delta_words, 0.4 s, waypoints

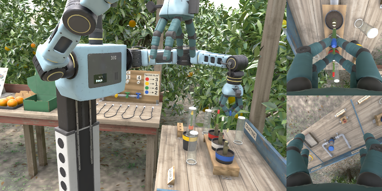R 79 37 567, 0 100 0, 62 0 79, 112, tips 19 -66 131, 19 66 131, -19 66 131, -19 -66 131. L 397 314 951, 1 100 7, -99 0 12, 5, tips 18 10 131, 19 -11 131, -19 -6 129, -19 6 129. Base. Camera 592, 1 25 97, 100 -3 0

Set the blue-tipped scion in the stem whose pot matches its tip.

R near 1 tipaway 0 L down 36 near 1 cw 1 tipright 1 close 5t500491496i500515493m500508496r500492496 B500500500
